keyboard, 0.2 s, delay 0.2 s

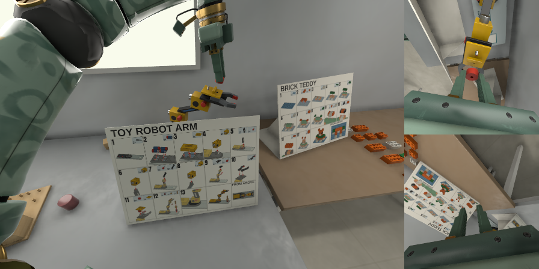R 515 271 129, -20 72 66, -43 55 -72, 22. L 54 139 411, 23 97 -9, 29 2 96, 25. Base. Head 18 42. Camera 485, 0 67 74, 100 0 0

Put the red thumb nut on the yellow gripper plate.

L> a17 f2 w6 x3
